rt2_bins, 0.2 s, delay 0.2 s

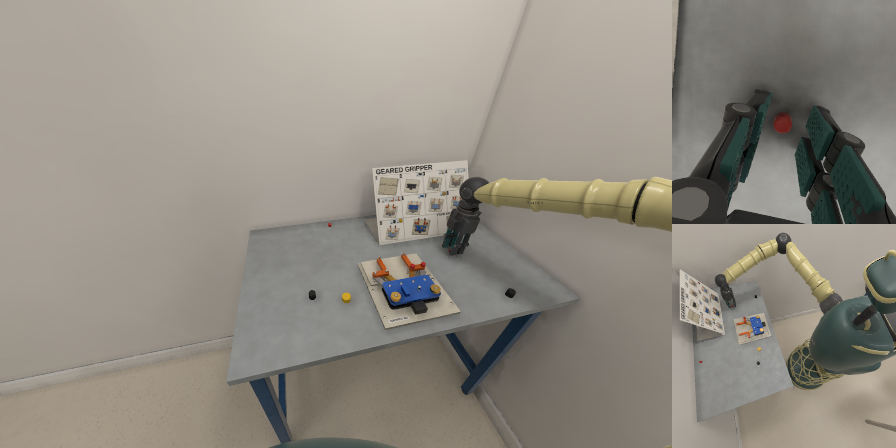R 801 -413 29, 0 0 -100, -97 -25 0, 34. Base. Camera 139 2 576, 82 3 -57, 4 -100 0

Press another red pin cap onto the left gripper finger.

0 128 128 127 128 128 128 178 128 128 128
